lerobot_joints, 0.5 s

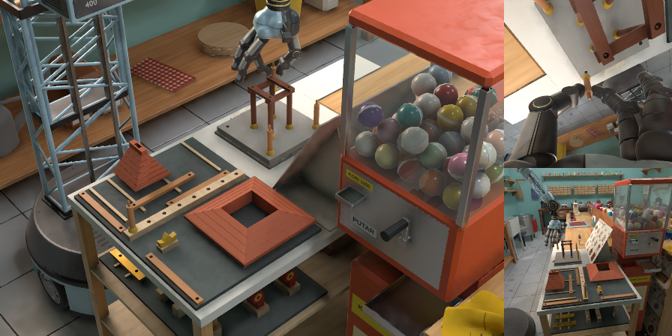R joints -52 42 -36 116 37 38 113, 584 211 981, -4 -5 -100, -53 -84 7, 7, tips 0 -16 175, 30 94 176, 0 14 177, -30 95 176. Torso joints 622. Camera 1872 -1013 2041, -59 52 -62, 68 74 -2
{"j1.pos": -51.8, "j2.pos": 41.5, "j3.pos": -36.4, "j4.pos": 116.2, "j5.pos": 36.5, "j6.pos": 37.8, "j7.pos": 113.4, "grip.pos": 5, "thumb_x.pos": 0.0, "thumb_y.pos": -16.3, "thumb_z.pos": 174.9, "index_x.pos": 30.3, "index_y.pos": 94.4, "index_z.pos": 176.2, "middle_x.pos": 0.0, "middle_y.pos": 14.1, "middle_z.pos": 177.4, "ring_x.pos": -30.3, "ring_y.pos": 94.6, "ring_z.pos": 175.8, "t1.pos": 621.5}

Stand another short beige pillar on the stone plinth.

{"j1.pos": -50.3, "j2.pos": 44.4, "j3.pos": -34.4, "j4.pos": 116.2, "j5.pos": 39.5, "j6.pos": 35.3, "j7.pos": 111.0, "grip.pos": 0, "thumb_x.pos": 0.0, "thumb_y.pos": -0.1, "thumb_z.pos": 167.8, "index_x.pos": 30.3, "index_y.pos": 94.4, "index_z.pos": 176.1, "middle_x.pos": 0.0, "middle_y.pos": -13.7, "middle_z.pos": 162.6, "ring_x.pos": -30.3, "ring_y.pos": 94.2, "ring_z.pos": 175.9, "t1.pos": 621.4}
